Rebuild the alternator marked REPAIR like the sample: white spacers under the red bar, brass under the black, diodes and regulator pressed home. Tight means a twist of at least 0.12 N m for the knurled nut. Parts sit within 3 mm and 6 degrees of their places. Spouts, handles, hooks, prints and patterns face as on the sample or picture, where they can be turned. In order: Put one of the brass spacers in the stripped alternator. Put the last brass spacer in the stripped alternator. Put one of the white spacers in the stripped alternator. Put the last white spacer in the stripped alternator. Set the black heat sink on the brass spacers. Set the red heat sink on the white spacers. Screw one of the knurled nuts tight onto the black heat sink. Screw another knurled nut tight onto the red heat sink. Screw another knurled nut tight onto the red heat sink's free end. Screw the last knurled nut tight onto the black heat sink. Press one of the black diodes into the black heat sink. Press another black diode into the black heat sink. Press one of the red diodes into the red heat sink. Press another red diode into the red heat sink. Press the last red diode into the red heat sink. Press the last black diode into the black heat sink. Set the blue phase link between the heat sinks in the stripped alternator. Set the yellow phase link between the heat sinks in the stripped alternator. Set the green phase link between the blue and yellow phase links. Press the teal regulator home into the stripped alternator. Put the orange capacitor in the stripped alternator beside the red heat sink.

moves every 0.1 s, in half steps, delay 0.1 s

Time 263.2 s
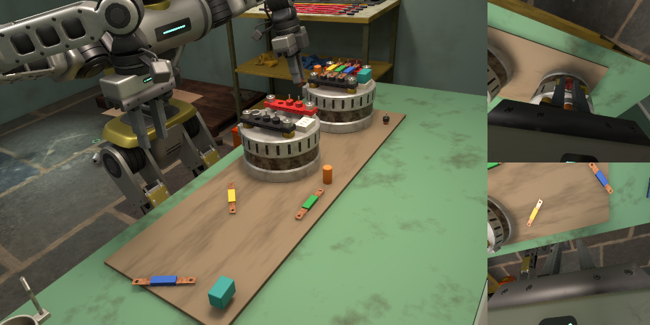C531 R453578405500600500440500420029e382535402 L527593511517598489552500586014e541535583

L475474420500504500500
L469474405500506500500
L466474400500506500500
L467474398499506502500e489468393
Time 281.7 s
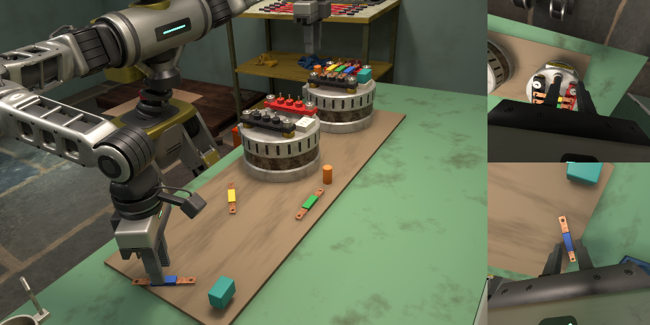C531 R456616364500600500495500400026e394545397 L538578517500600500559500581029e539536588

R499526502
R500524500
R500514500
hold
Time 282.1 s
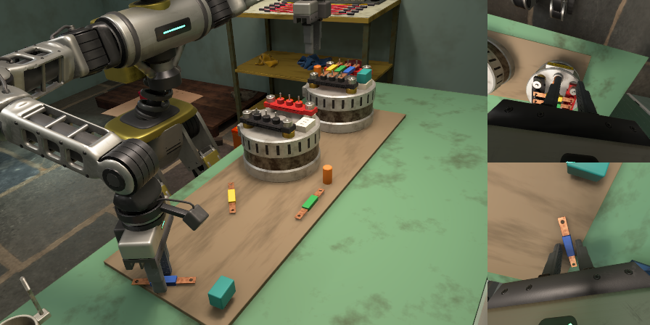C531 R456620365500600500495500400026e394546397 L538578517500600500559500581029e539536588

hold
R500500500500502500473
hold
hold
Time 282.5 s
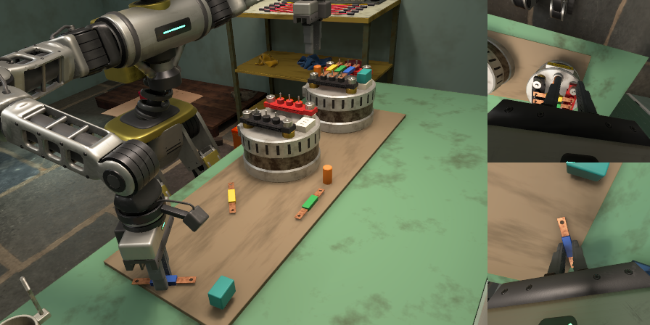C531 R456620365500600500494500400014e394546397 L538578517500600500559500581029e539536588

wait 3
R503484505500498500500
R511466515500496500500
R526456537500488500500
R543454558502478501500e512476502
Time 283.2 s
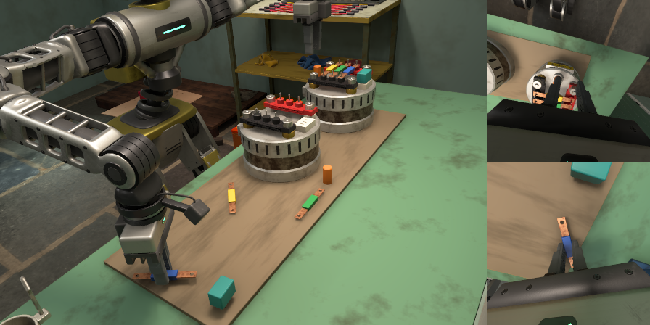C531 R459615369500600500499500400014e394544397 L538578517500600500559500581029e539536588

R554452573502472501500e523472501
R557452578500472500500e528474500
R556454580500472500500e533476501
R556454580501472498500e540476502
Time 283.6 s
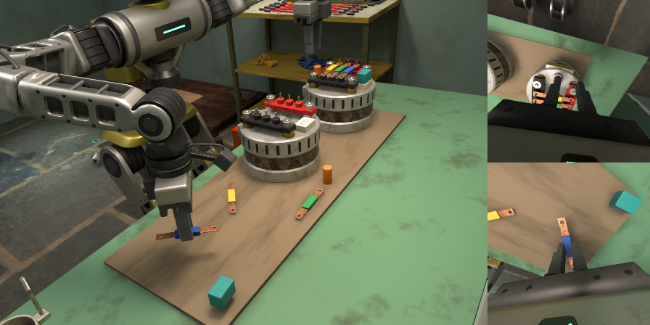C531 R469605383500600500517500401014e400539397 L538578517500600500559500581029e539536588

R559454579503472500500e546474504
R559454579502472501500
R556454580500470500500
R556454580500470500500
